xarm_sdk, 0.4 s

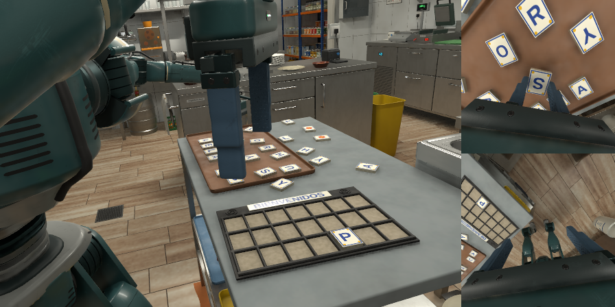R 412 -61 302, 0 0 -100, 0 -100 0, 110. L 166 685 44, -1 0 -100, -33 -94 0, 39. Base. Camera 488 -353 404, -29 89 -36, 96 28 -9
right.set_servo_cartesian([411.9, -61.1, 301.9, 180.0, 0.0, 0.0])
right.set_gripper_position(850)
left.set_servo_cartesian([166.0, 684.6, 43.8, 179.9, 0.6, -19.5])
left.set_gripper_position(299)
base.move(0.0, 0.0, 0.0)

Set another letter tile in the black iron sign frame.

right.set_servo_cartesian([412.0, -61.2, 301.8, 180.0, 0.0, 0.0])
left.set_servo_cartesian([222.5, 628.0, 55.2, 179.8, 0.9, -25.2])
left.set_gripper_position(8)
base.move(-0.1, 0.2, 0.0)
